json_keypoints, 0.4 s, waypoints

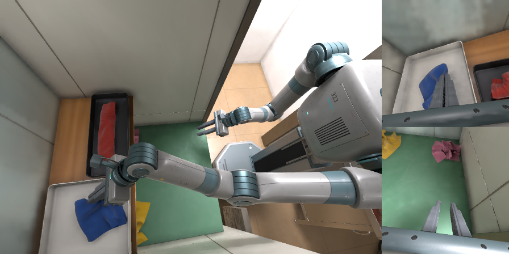R 513 -156 911, 66 -5 -75, -9 -100 0, 26. L 945 148 1196, 66 22 -72, 5 -97 -25, 2. Base. Camera 723 210 1850, -16 -38 -91, -98 14 12
{"right": {"points": [433.9, -149.2, 1001.0, 515.3, -132.9, 911.4, 511.4, -178.6, 911.2]}, "left": {"points": [865.2, 121.9, 1282.2, 945.4, 137.8, 1193.6, 944.2, 159.0, 1199.1]}, "base": [0.0, 0.0, 0.000]}

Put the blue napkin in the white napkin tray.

{"right": {"points": [433.9, -149.1, 1001.1, 515.3, -132.8, 911.4, 511.4, -178.4, 911.3]}, "left": {"points": [865.8, 91.6, 1258.3, 946.2, 113.4, 1171.2, 945.0, 134.1, 1178.1]}, "base": [0.1, -0.1, 0.000]}
